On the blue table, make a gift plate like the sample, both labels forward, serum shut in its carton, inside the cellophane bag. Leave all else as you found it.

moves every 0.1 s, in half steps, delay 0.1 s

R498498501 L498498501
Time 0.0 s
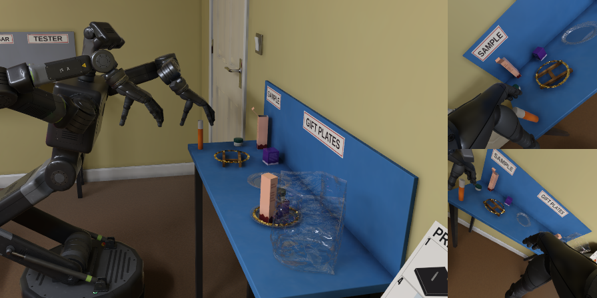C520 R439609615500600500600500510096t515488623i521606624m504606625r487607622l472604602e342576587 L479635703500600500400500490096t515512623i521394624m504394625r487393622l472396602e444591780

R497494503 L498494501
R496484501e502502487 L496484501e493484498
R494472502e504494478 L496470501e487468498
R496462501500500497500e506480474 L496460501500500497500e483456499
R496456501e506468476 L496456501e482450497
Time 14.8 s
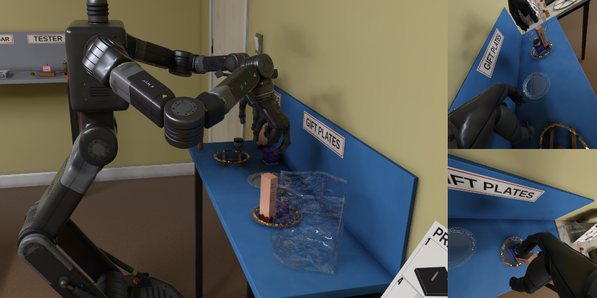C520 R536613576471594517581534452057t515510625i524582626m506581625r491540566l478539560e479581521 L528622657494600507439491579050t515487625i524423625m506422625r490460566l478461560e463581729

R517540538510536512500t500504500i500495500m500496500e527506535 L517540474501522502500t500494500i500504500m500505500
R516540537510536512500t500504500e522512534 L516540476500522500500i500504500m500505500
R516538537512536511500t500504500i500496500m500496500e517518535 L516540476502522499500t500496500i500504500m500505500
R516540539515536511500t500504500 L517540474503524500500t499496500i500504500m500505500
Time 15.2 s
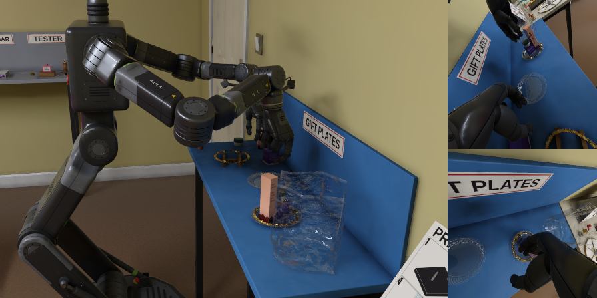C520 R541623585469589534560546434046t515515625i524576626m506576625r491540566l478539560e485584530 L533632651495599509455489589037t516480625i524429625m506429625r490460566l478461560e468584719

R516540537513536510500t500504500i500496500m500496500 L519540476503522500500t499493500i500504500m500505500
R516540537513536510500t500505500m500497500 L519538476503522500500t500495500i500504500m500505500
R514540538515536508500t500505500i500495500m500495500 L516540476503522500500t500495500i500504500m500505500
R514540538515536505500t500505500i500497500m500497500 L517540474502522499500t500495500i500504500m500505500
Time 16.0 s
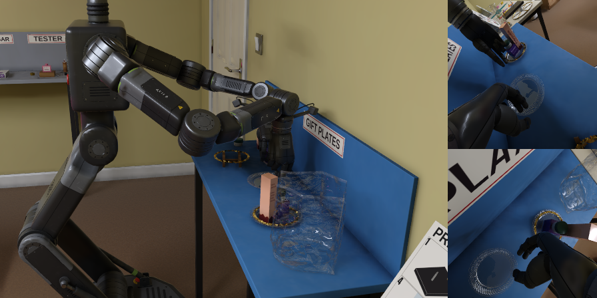C520 R548640601484575564518566427026t515526624i524567625m506567625r491540566l478539560e487595544 L540647642496599513480486597014t515468624i524439625m506439625r490460566l479461560e474586699

hold
Lm500498501r500500501
R497498500
hold
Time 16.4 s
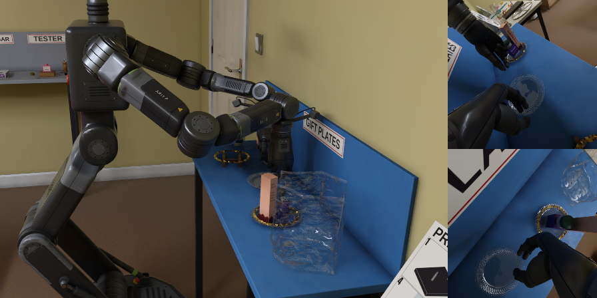C520 R548641602486574566515567427026t515526625i524567626m506567625r491540566l478539560e486596544 L540647642497599513480486597014t515468625i524438625m506439625r490460566l479461560e474586699

hold
hold
R497494503 L494496502
hold
R497494503
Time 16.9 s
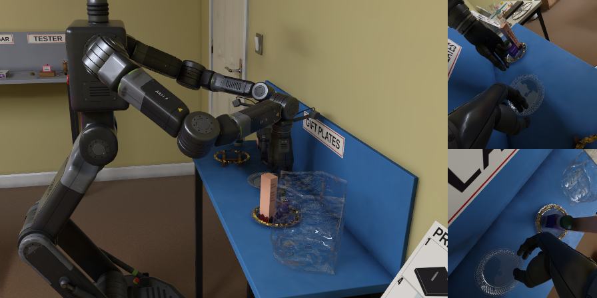C520 R548641602486574566515567427026t515526625i524567626m506567625r491540566l478539560e486596544 L540646642497599513480486597015t515468625i524438625m506438625r490460566l479461560e474586699

hold
hold
hold
L498520501
R497498500 L497544500
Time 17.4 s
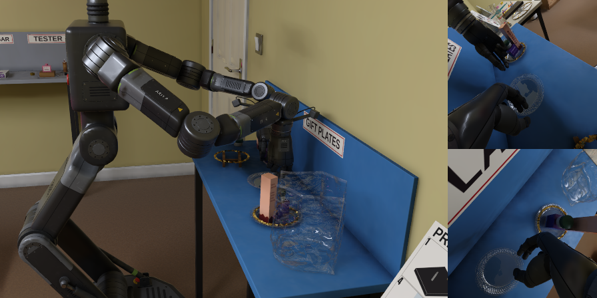C520 R548641602486574566515567427026t515526625i524567626m506567625r491540566l478539560e486596544 L540647642497599513480486597015t515468625i524438625m506438625r490460566l479461560e474586700

L496550501
L497540503
L497526503
L498516504
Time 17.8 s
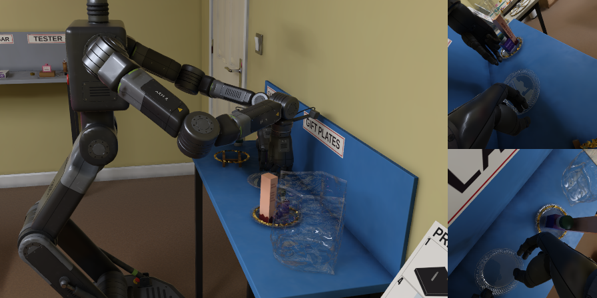C520 R548641602486574566515567427026t515526625i524567626m506567625r491540566l478539560e486596544 L540657642497599513480486597015t515468625i524438625m506438625r490460566l479461560e473590696

L498510507
L497510505
L495506504
hold
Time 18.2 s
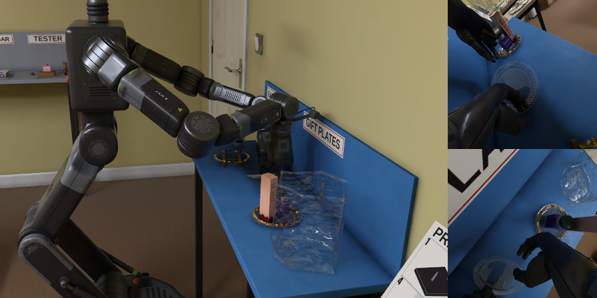C520 R548641602486574566515567427026t515526625i524567626m506567625r491540566l478539560e486596544 L540659643497599513480486597014t515468625i524439625m506439625r490460566l479461560e472591695

L497500503
hold
hold
hold
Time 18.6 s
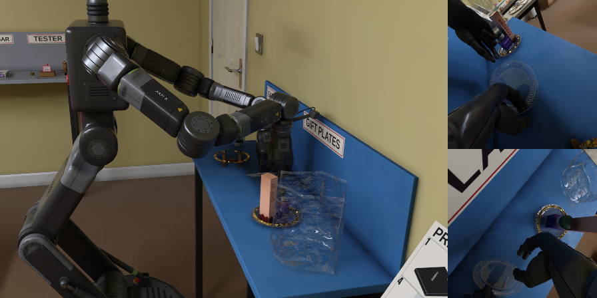C520 R548641602486574566515567427026t515526625i524567626m506567625r491540566l478539560e486596544 L540659643497599513480486597014t515468625i524439625m506439625r490460566l479461560e472592695

Li500499501
R497504508
R493514522497500500500
R492522531
R492522531 Li501498501
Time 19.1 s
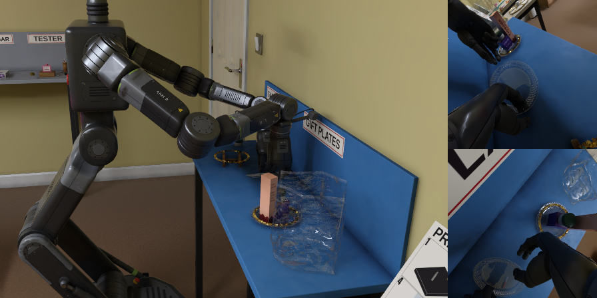C520 R547644606486575565515566427026t515526625i524567626m506567625r491540566l478539560e487597546 L540659643497599513480486597014t515468625i523440625m506439625r490460566l479461560e472592695

R492522525
R493522522
R495516515
R497506508 Li500497500
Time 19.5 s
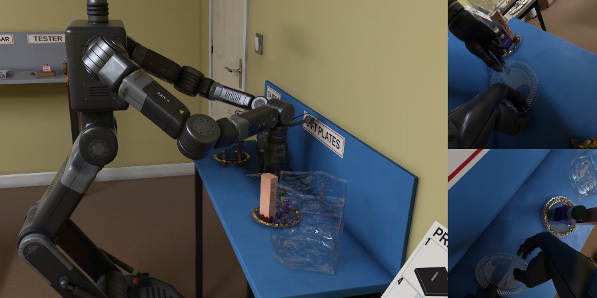C520 R546648610486575565515566427026t515526625i524567626m506567625r491540566l478539560e486599549 L540659643497599513480487597014t515468625i524440626m506439625r490460566l479461560e472591695

R498500504499500498500
hold
R498496501t500505500i500494500m500495500
Li501497501
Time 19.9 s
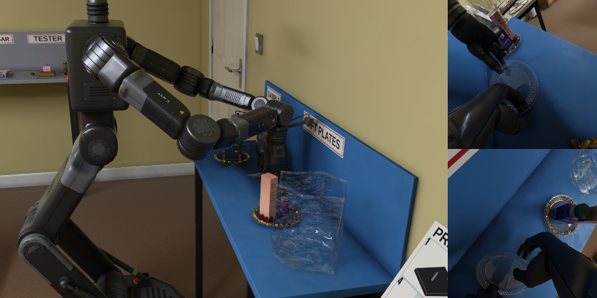C520 R546649610486575564516566426025t515527625i524567626m506567625r491540566l478539560e486599550 L540659643497599513480486597014t515468625i524439625m506439625r490460566l479461560e472592695

Rt500505500i500494500m500495500
Rt500505500i500494500m500495500
Rt500505500i500494500m500495500
Rt500505500i500494500m500495500
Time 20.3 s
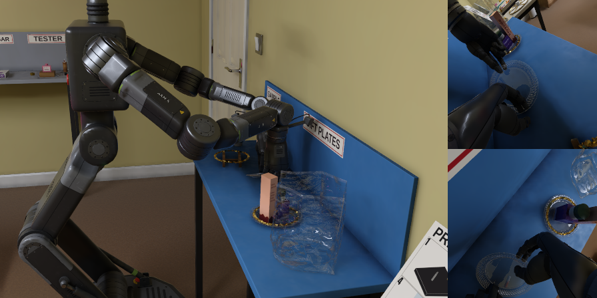C520 R547649610486575564516566426010t515534625i524558626m506559625r491540566l478539560e486599550 L540659643497599513480486597014t515468625i524439625m506439625r490460566l479461560e472591695

Rt500505500i500493500m500495500 Li500496501
Rt500505500i500494500m500495500
Rt500505500m500495500
Rt500502499i499496498m500499499
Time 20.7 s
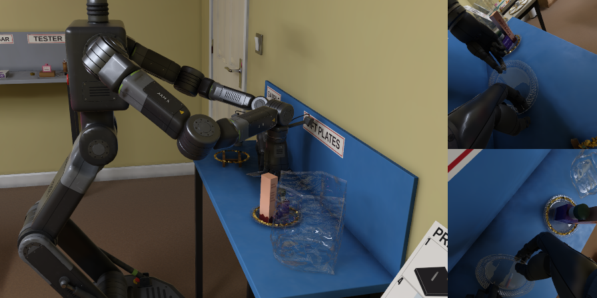C520 R547649610487575564516566426000t515538625i524553627m506554626r491540566l478539560e486599550 L540659643497599513480486597014t515468625i523439625m506439625r490460566l479461560e472591695

Rt500506498i498494498m500499499r500500499l500501499
R497498503t501508497m500498498r500500497l501500497 Li501496501
Rt501509497i499494498m500497499l501501497
Rr500500497
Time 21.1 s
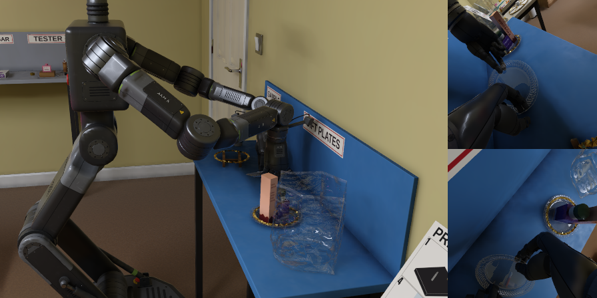C520 R546649610487575564516566426000t515539624i524552626m506553625r491540564l479539558e486599550 L540659643497599513480486597014t515468625i524439625m506439625r490460566l479461560e472591695

Rr500500497l500500498
Rl500500498
Rr499500497l500500498
L497496503i501495501
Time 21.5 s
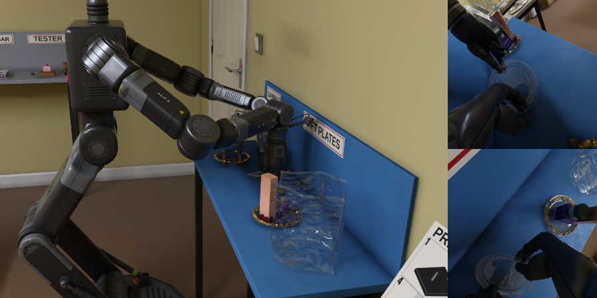C520 R546649610486575564516566426000t515539624i525552626m507553625r491540561l479539555e486599550 L540659643497599513480486597014t515468625i524439625m506439625r490460566l479461560e472591695

Rr500501498l500501498 L494476518e502488527
L492454536
L485432556499498498500i500502500
R497494503m499497498r499501499l500501499 L475420563497494500500i499504499
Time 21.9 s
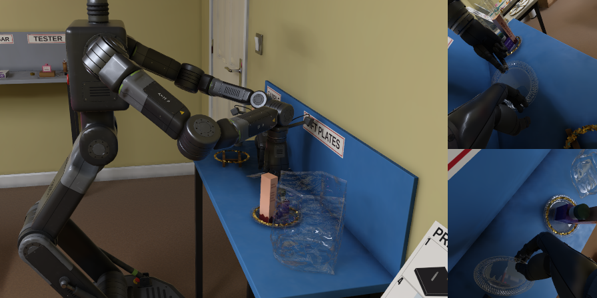C520 R547649610486575564516566426000t515539624i525551626m507553625r490541559l479540553e486599550 L539653648497599513480486597016t515468625i525435626m506439625r490460566l479461560e472590701

R497476500 L468420567497490500500
R499454496500498500500 L462422567494488500500
R501440483496490498500 L461424568494488500500
R504436470492480499500 L461424568494488500500e461472581
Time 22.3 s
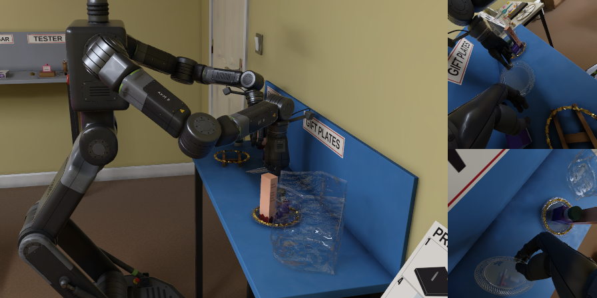C520 R547641609485576563518565426000t515539624i525551626m506553625r490542558l478541552e487597548 L531635664497599510472490595015t515468625i524438625m506439625r490460566l479461560e464585725

R507436457489470496500 L460424567494486500500e459468578
R508438448488466495500 L460424567494486500500
R508438445488464495500e512454471 L460424567494488500500
R508436445488464495500 L460424567496488498500
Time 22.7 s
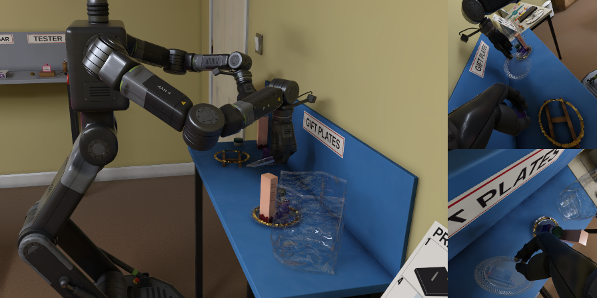C520 R548630600476581553534559427000t515539624i525551626m506553625r490542558l478541552e490591544 L524622676498600506463493593015t515468625i524438625m506439625r490460566l479461560e456580737

R508436445489464494500 L460424567496486498500
R505438445488464492500 L460426567494486500500
R505438445488464492500 L460424567494488500500
R507438447489466491500 L461426565496488498500
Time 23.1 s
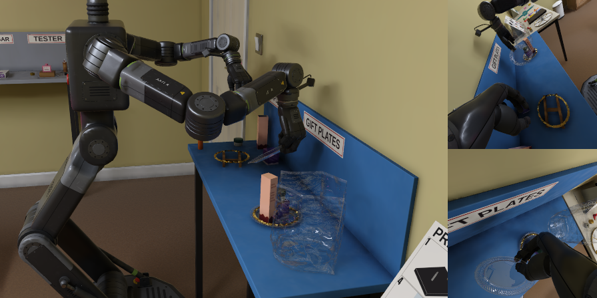C520 R550616586467587537558549435000t515539624i525551626m506553625r490542558l478541552e491580536 L515604691499600502454498589015t515468625i524438625m506439625r490460566l479461560e442573752

R508436445491464489500 L464432560496488498500
R505438445491464489500 L470446547497490500500
R505438445491464489500 L482468528
R505438445494464490500
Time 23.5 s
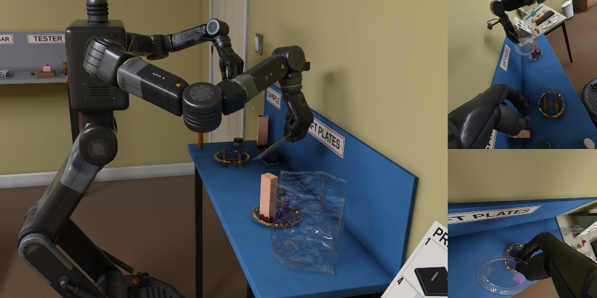C520 R552604574466591522576540450000t515539624i525551626m506553625r490542558l478541552e489573530 L509593701500600500448500585015t515468625i524438625m506439625r490460566l479461560e434568757

R505440445495464488500
R505440445495466488500
R504438444494466487500
R504436444495464485500
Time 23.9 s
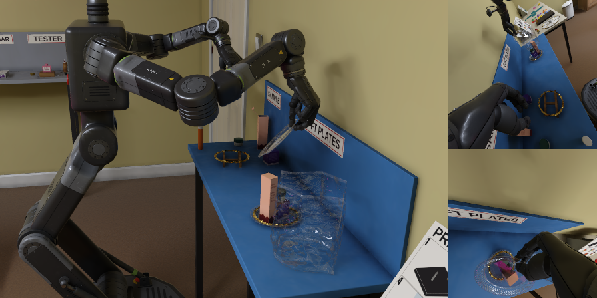C520 R554591562470595510590532470000t515539624i525551626m506553625r490542558l478541552e485567523 L509593701500600500448500585015t515468625i524438625m506439625r490460566l479461560e434568757

R503438445497464487500
R504438444498464486500e475470468
R503442442498464486500
R503446439498464486500
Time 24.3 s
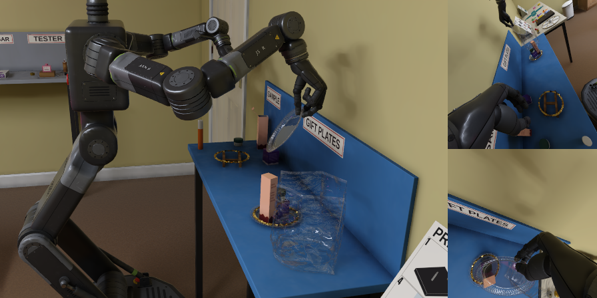C520 R555580552477597502597523491000t515539624i525551626m506553625r490542558l478541552e482563518 L509593701500600500448500585015t515468625i524438625m506439625r490460566l479461560e434568757

R503452439500464487500 L497498500
R505456435501464486500
R505466432501464486500
R505476427504464486500
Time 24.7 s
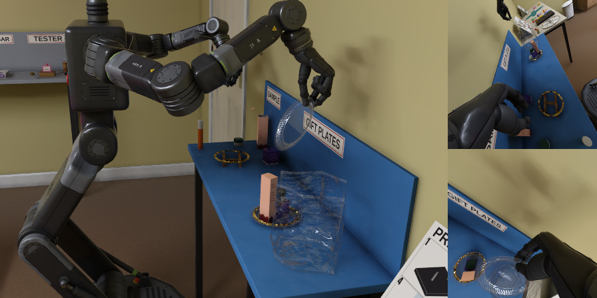C520 R557571536488599498597512519000t515539624i525551626m506553625r490542558l478541552e476558512 L509593701500600500448500585015t515468625i524438625m506439625r490460566l479461560e434568757

R506494418504464486500
R506508415504466486500t502508498i498494498m500496498r500501499
R505514420504470489500
R503514434502474490500
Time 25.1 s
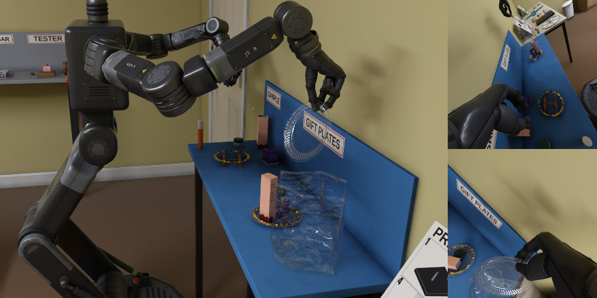C520 R559572519497600499591503542000t515539625i525551626m506553625r490542557l478541552e472558509 L509593701500600500448500585015t515468625i524438625m506439625r490460566l479461560e434568757

R501508462502484493500
R500502487500494497500
hold
hold
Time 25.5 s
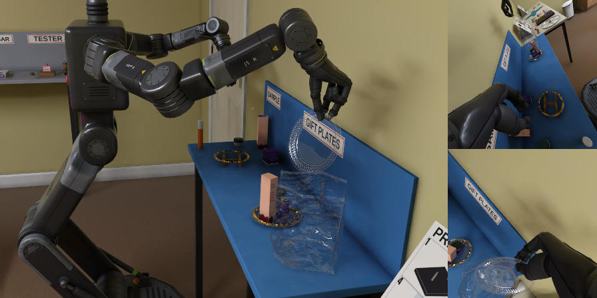C520 R560573514500600500587500549000t515539625i524551626m506553625r490542557l478541552e472559509 L509593701500600500448500585015t515468625i524438625m506439625r490460566l479461560e434568757

hold
R497496503
hold
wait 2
R485518495503508495500
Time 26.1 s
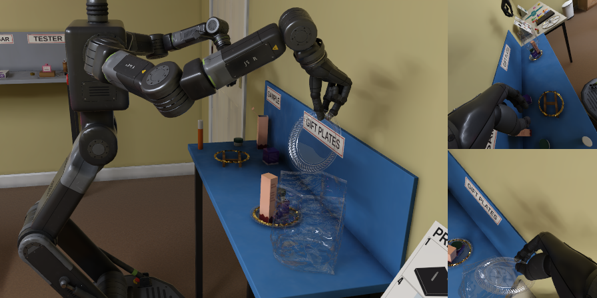C520 R560573514500600500587500549000t515539625i524551626m506553625r490542557l478541552e472558509 L509593701500600500448500585015t515468625i524438625m506439625r490460566l479461560e434568757

R475540490505516488500
R475558487505516488500
R483564493505510490500
R494568500503506495500
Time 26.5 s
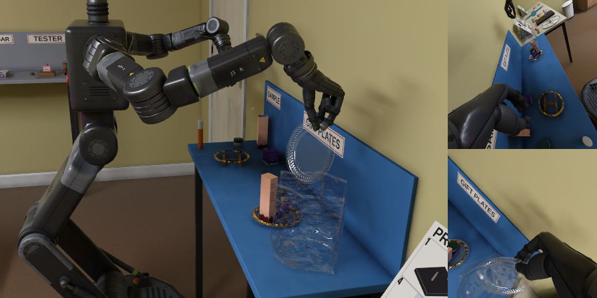C520 R557580512506600502591493542000t515539625i524551626m506553625r490542557l478541552e461561502 L509593701500600500448500585015t515468625i524438625m506439625r490460566l479461560e434568757

R500570503
R501570504e486500493
R500570503
R500568503500500500500
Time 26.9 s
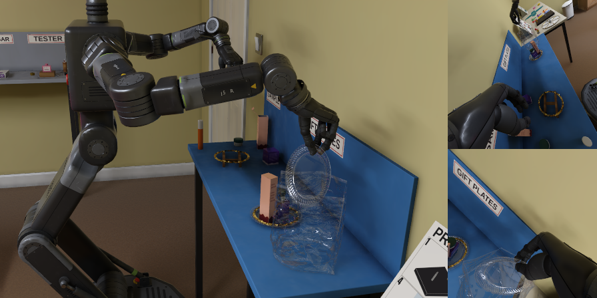C520 R557596512508600504592491539000t515539625i524551626m506553625r490542557l478541552e455562500 L509593701500600500448500585015t515468625i524438625m506439625r490460566l479461560e434568757

R497568503500500503500
R497568503498502504500
R497568503498504507500
R498564501496512514500
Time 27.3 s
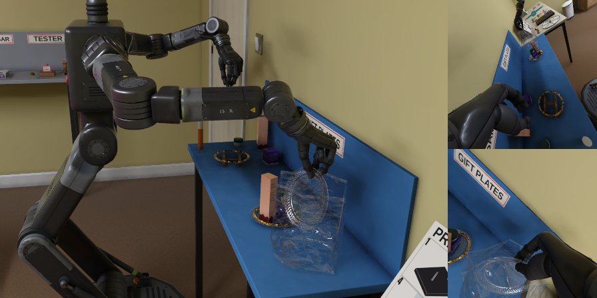C520 R557610512507600503592492539000t515539625i524551626m506553625r490542557l478541552e455564500 L509593701500600500448500585015t515468625i524438625m506439625r490460566l479461560e434568757

R499560498493522519500
R500552500493526522500t503509497i498495498
R500546500494528521500
R503536500496524517500
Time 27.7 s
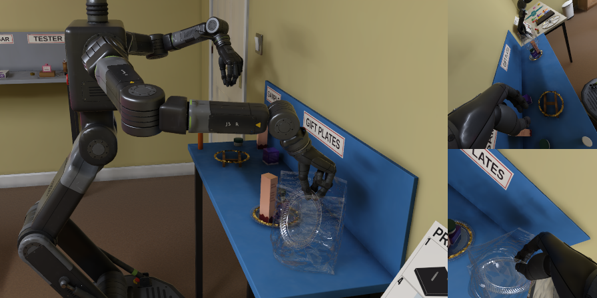C520 R556625512492600500597508524000t515539625i524551626m506553625r490542557l478541552e461570504 L509593701500600500448500585015t515468625i524438625m506439625r490460566l479461560e434568757

R503530500496520511500
R503524500497520505500
R503522500497518503500t502506498i499496499m500497499
R500514503498510501500t501502500i500499500m500499500
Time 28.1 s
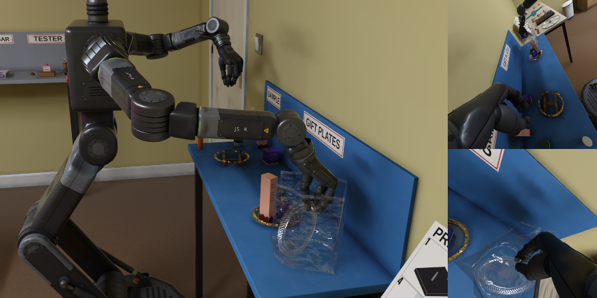C520 R557631511485599499598515510000t515539625i524551626m506553625r490542557l478541552e463572506 L509593701500600500448500585015t515468625i524438625m506439625r490460566l479461560e434568757

Rt500499500i500501500m500501500
R496498501t500499500i500502500m500502500
R496496501499500498500t500501500i500499500m500499500
R496496501t500501500i501503501m500499500
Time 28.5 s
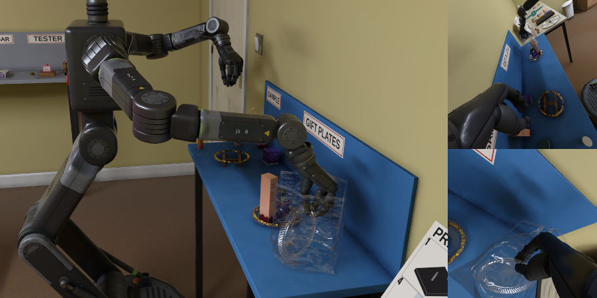C520 R557634512484599499599516506001t515537625i524551626m506554625r490542557l478541552e464573506 L509593701500600500448500585015t515468625i524438625m506439625r490460566l479461560e434568757

R496498501t501499499i501507501m500501499
R496498501t501493499i500512499m500508500r500500502l500500502
Rt500499499i500505500m500502500l501498502
R497496503500500497500t500496500i499506499m500506501l500499504
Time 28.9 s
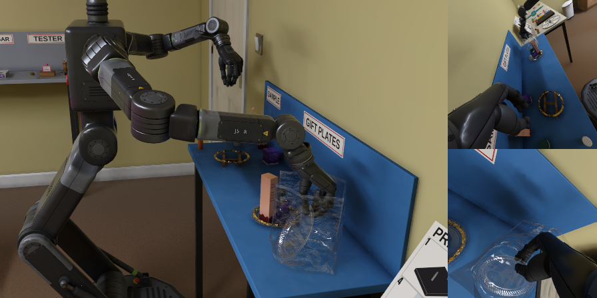C520 R557634511485599499599515505009t516534624i524558627m506558625r490542558l478541553e463573506 L509593701500600500448500585015t515468625i524438625m506439625r490460566l479461560e434568757

R495498504t499493500i499508499m500509500r500500502l500500503
Rt500491500i499509499m500510500r500497504l500500503
Rr500498504
Rt500497500r500499504
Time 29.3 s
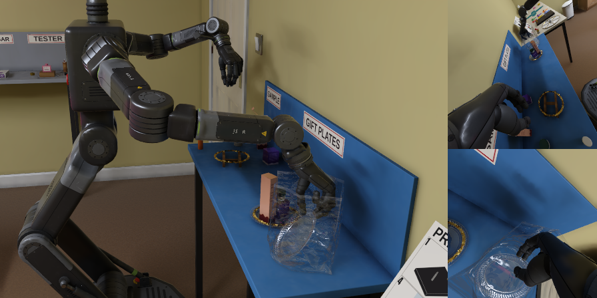C520 R557634512486599499599514505022t515528624i523565626m506566625r490541561l478541557e462573505 L509593701500600500448500585015t515468625i524438625m506439625r490460566l479461560e434568757

Rr500500502l501500501
Rr500500502
Rl500500501
Rr500500501l500499501
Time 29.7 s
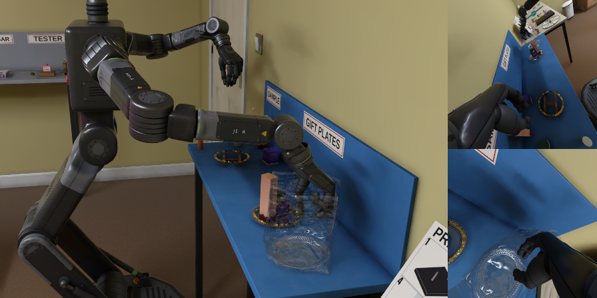C520 R557634512486599499599514505028t515525624i523569625m506568625r490540565l479540558e462573505 L509593701500600500448500585015t515468625i524438625m506439625r490460566l479461560e434568757

hold
hold
R494494500l501500501
R480484496502502496500
R468472491502502490500
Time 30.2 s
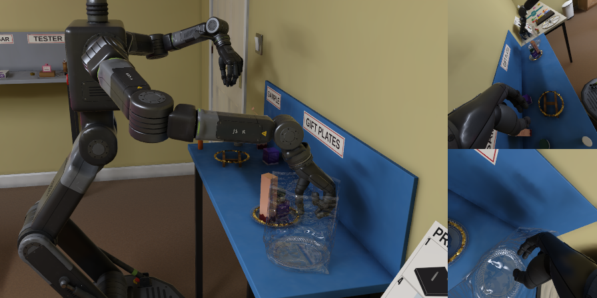C520 R556633512486599499599514505028t515525624i523569625m506568625r490540566l479539559e460571504 L509593701500600500448500585015t515468625i524438625m506439625r490460566l479461560e434568757

R461462489502502487500
R461454491504502489500
R476438497502500499500
R494424502498498510500
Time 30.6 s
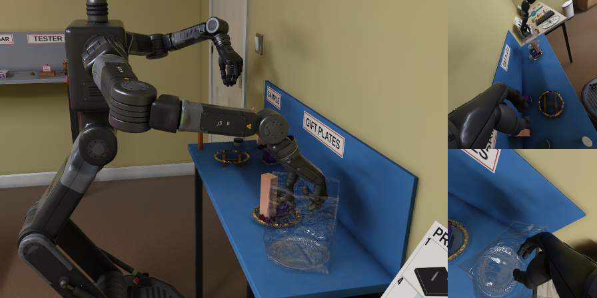C520 R549626509493600501600506504028t515525624i523569625m506568625r490540566l479539560e451563498 L509593701500600500448500585015t515468625i524438625m506439625r490460566l479461560e434568757

R504412505498498513500
R505408506
R504416505498500504500
R501430504498498504500
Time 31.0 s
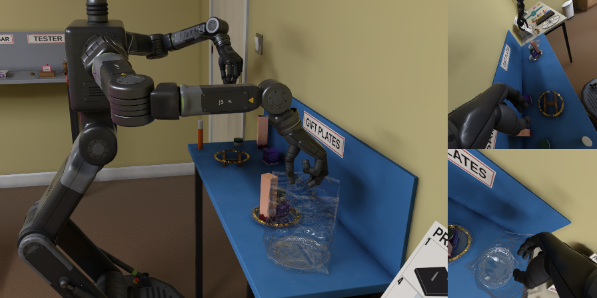C520 R550608510487599500599513505028t515525624i523569625m506568625r490540566l479539560e455562499 L509593701500600500448500585015t515468625i524438625m506439625r490460566l479461560e434568757

R498458501
R498484501
hold
hold
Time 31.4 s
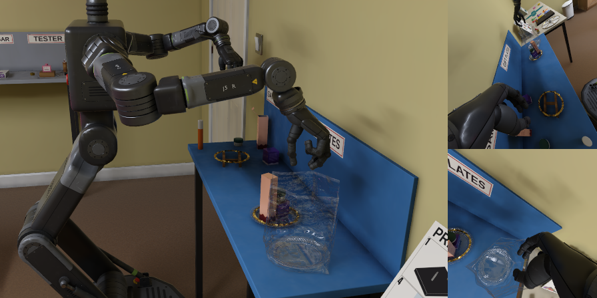C520 R550601510486599499599514506028t515525624i523569625m506568625r490540566l479539560e456562500 L509593701500600500448500585015t515468625i524438625m506439625r490460566l479461560e434568757

hold
hold
R498498501
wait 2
R492498533500494500500
R484498567500488500500t500501500i500499500
R476496595500480500500
